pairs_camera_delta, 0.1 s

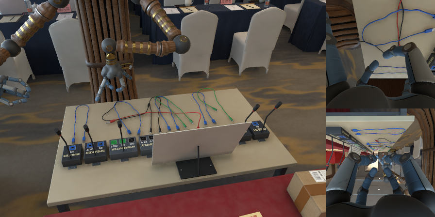R -741 -73 1343, 86 30 41, 21 -95 24, 38, tips 0 -29 179, 29 0 179, 0 28 179, -29 0 179. L -290 -111 1505, 0 81 59, 84 32 -44, 23, tips 0 22 163, 146 0 158, 0 -21 163, -146 0 158. Base. Camera 965, 0 -80 -60

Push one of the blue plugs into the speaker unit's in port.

R: position x=+1 y=+0 z=+0 grip=+1 thumb thumb_x=+0 thumb_y=+0 thumb_z=+0 index index_x=+0 index_y=+0 index_z=+0 middle middle_x=+0 middle_y=+1 middle_z=+0 ring ring_x=+0 ring_y=+0 ring_z=+0 | L: position x=+1 y=+0 z=+0 rotation rx=+0.0 ry=-0.1 rz=+0.1 grip=+1 thumb thumb_x=+0 thumb_y=+0 thumb_z=+0 index index_x=-1 index_y=+0 index_z=+0 middle middle_x=+0 middle_y=+0 middle_z=+0 ring ring_x=+0 ring_y=+0 ring_z=+1 | base forward=+1 left=-33 turn_left=+0.0
